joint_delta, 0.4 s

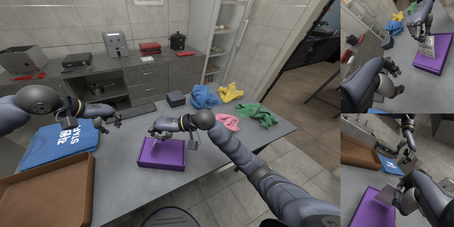R joints 33 25 -38 124 64 -67 -8, 414 37 1002, 6 42 -91, 29 86 42, 0, tips 19 39 106, 19 51 107, 6 45 63, -10 43 56, -22 41 51. L joints 84 74 -74 128 88 -63 11, 439 214 1053, 0 0 -100, -71 71 0, 28, tips 15 -25 124, 23 -69 125, 6 -68 126, -10 -40 66, -22 -39 60. Torso joints 704. Base. Camera 132 -5 1419, 71 -5 -70, -7 -100 0

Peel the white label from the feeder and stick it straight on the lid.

R470488494547354493618500t502508496i501494496m500500500r500499501l500500500 L500499500499500500500501t500500500i500500501m500500500r500500500l500500500 B500500500
